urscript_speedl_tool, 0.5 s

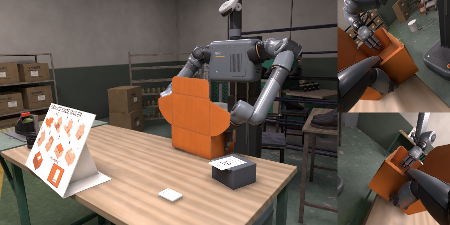R 73 405 1355, 3 100 -4, 68 -5 -73, 6, tips 17 38 121, 25 60 123, 6 61 124, -14 63 120. L 238 424 1170, 0 100 0, 66 0 -76, 4, tips 17 -39 123, 25 -59 124, 6 -59 124, -14 -59 120. Base. Camera 1239, -1 21 98, 100 4 0

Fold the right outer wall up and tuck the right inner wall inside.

speedl(in_tool([0.000, -0.001, -0.002, -0.02, 0.00, 0.00]), a=5) # right
rq_move(255) # right
set_thumb([0.000, 0.003, 0.000]) # right
set_index([0.000, 0.000, 0.000]) # right
set_middle([0.000, -0.002, 0.000]) # right
set_ring([0.000, -0.003, 0.000]) # right
speedl(in_tool([0.000, 0.000, 0.000, 0.00, 0.00, 0.00]), a=5) # left
rq_move(255) # left
set_thumb([-0.001, 0.004, 0.000]) # left
set_index([0.000, 0.000, 0.000]) # left
set_middle([0.000, 0.000, 0.000]) # left
set_ring([0.000, -0.002, 0.002]) # left
set_base([0.000, 0.000, 0.000])
